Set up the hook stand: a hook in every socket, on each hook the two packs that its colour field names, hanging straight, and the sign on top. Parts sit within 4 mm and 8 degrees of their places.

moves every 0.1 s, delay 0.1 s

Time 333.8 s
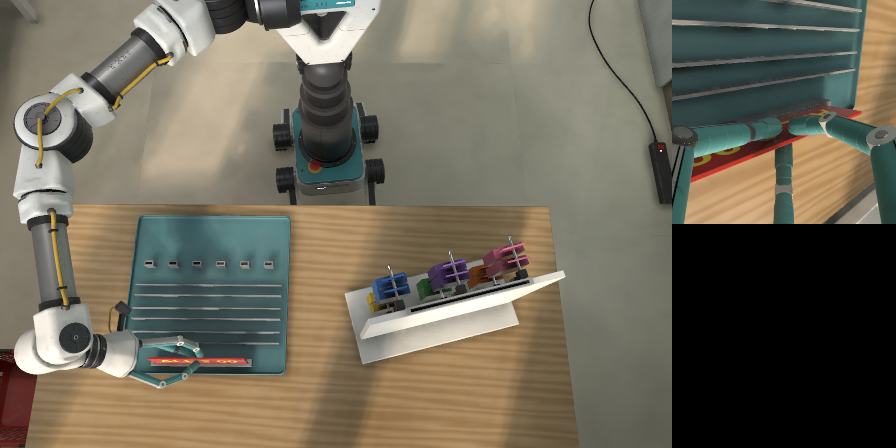C573 R428770258564577498565444449007t500492700i509505700m491505700e382693351

Rt500501500i495498500
Ri495498500m500500499
Rt500505498i495497498m508495497
Rt500511496i489494494m515491494
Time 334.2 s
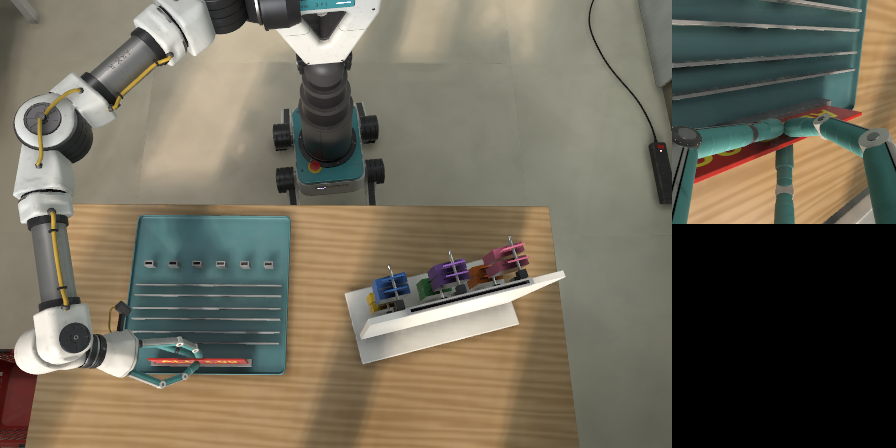C573 R428770258564577498565444449004t500493700i505503700m490506700e382693351

Rt500516494i482490491m521488491
Rt500516494i482490491m521488491
R501497502t500515494m520488491
R501490502
R501479502m519487491
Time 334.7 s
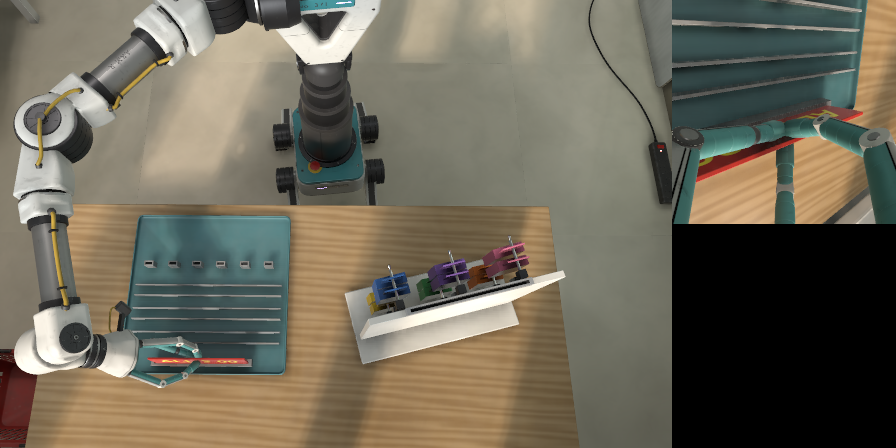C573 R428770258564577498565444449000t500496699i505502699m492505700e382693351

R501465502e501488499
R504453503e500482501
R514443508500499500500e498477504
R525437513500498501500e496474508
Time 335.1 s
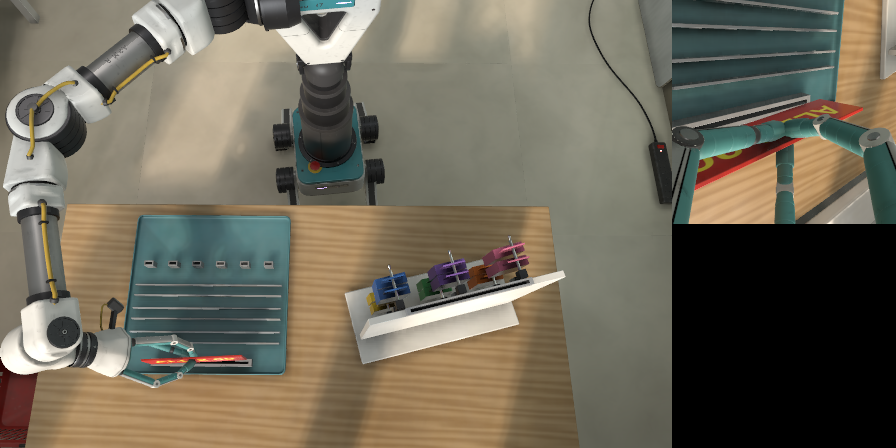C573 R428759258564577498565444449000t500496699i505502699m492505700e381689352

R537436519e495474509
R545438522500498501500e496475509
R550441523500498501500e500477507
R552442523500497501500e504477503
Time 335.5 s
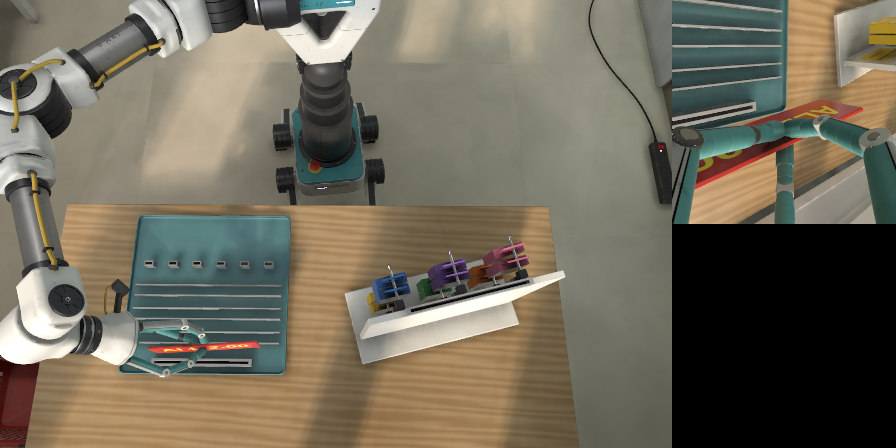C573 R440738264563578499567445451000t500496699i505502699m492505700e379680356

R553444523e507477499
R555445522501497500500e512476497
R556446522e514477495
R557447520500498500500e517476494
